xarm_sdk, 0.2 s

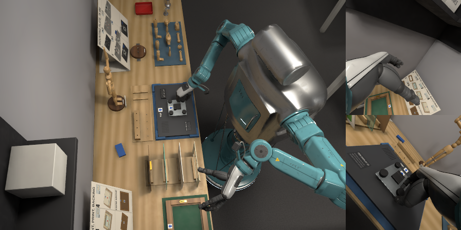R 288 -287 56, -2 0 -100, 100 -9 -2, 15, tips 16 26 124, 16 68 125, 7 44 70. L 510 310 608, 79 -37 -49, -37 -92 11, 96, tips 15 12 123, 21 -106 124, 4 -106 125. Base. Camera 705 472 1591, -19 -40 -90, -92 38 3
right.set_servo_cartesian([287.8, -287.3, 55.7, -178.6, -0.1, 84.7])
right.set_gripper_position(135)
right.move_thumb(15.9, 25.8, 124.0)
right.move_index(16.0, 68.1, 125.2)
right.move_middle(6.8, 43.9, 69.7)
left.set_servo_cartesian([510.1, 310.0, 608.3, 167.5, -59.7, -10.8])
left.set_gripper_position(850)
left.move_thumb(15.2, 12.0, 123.1)
left.move_index(21.2, -105.6, 124.3)
left.move_middle(4.1, -106.2, 125.3)
base.move(0.0, 0.0, 0.0)

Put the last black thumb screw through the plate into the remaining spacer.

right.set_servo_cartesian([287.8, -287.7, 55.6, -178.6, -0.1, 84.7])
right.set_gripper_position(87)
right.move_thumb(0.9, 30.8, 124.0)
right.move_index(30.0, 63.1, 125.2)
right.move_middle(6.8, 43.8, 69.8)
left.set_servo_cartesian([510.0, 309.7, 608.5, 167.5, -59.6, -10.8])
base.move(0.0, -0.2, 0.0)
